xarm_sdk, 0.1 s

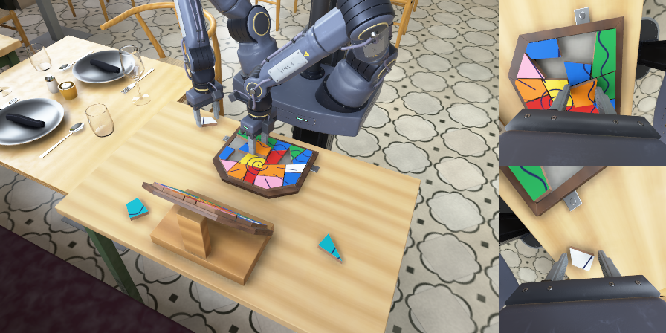R 300 -224 28, 0 0 -100, 92 -38 0, 59. L 341 -10 39, 0 0 -100, -98 18 0, 48. Base. Camera 1048 374 789, -60 -35 -72, -50 87 -1
right.set_servo_cartesian([300.5, -224.5, 27.6, -179.8, 0.0, 67.5])
right.set_gripper_position(455)
left.set_servo_cartesian([340.6, -9.6, 39.1, 180.0, -0.2, -100.3])
left.set_gripper_position(370)
base.move(0.0, 0.0, 0.0)

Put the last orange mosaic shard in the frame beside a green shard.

right.set_servo_cartesian([299.9, -224.6, 21.8, -179.8, 0.0, 67.5])
left.set_servo_cartesian([341.2, -9.4, 33.8, 180.0, -0.3, -100.1])
left.set_gripper_position(293)
base.move(-0.2, -0.1, 0.0)
